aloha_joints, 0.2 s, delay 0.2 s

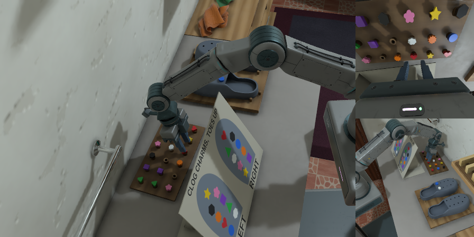R joints 8 59 9 67 -3 71 19, 650 -14 64, -27 10 -96, -34 -94 0, 32. Torso joints 591. Base. Camera 564 863 1272, 7 -63 -77, -100 -1 -8
[0.140, 1.027, 0.160, 1.162, -0.048, 1.243, 0.331, 0.29, 0.591, 0.000, 0.000, 0.000]

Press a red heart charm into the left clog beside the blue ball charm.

[0.137, 1.027, 0.161, 1.163, -0.047, 1.239, 0.334, 0.29, 0.591, 0.000, 0.000, 0.000]
